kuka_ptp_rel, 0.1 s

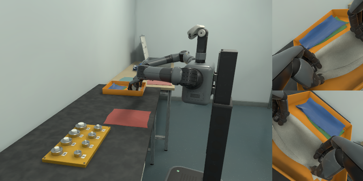R joints 77 83 -86 95 99 -50 10, 617 -359 29, -22 0 -98, 93 29 -21, 19, tips 17 29 124, 25 65 124, 6 65 125, -14 65 121. L joints 92 11 -89 78 54 -77 106, 591 -191 28, 2 -7 -100, -99 -16 0, 19, tips 17 -29 124, 25 -64 125, 6 -65 125, -14 -65 121. Torso joints 571. Base. Camera -72 1352 523, 37 -89 -28, -92 -39 2

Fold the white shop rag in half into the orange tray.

R: GRIP(22.4)
L: PTP_REL {A1 0.00, A2 -0.02, A3 0.00, A4 0.04, A5 -0.02, A6 -0.04, A7 0.05}
L: GRIP(22.1)
L: SET_middle({middle_x 0.0, middle_y -1.4, middle_z -0.5})
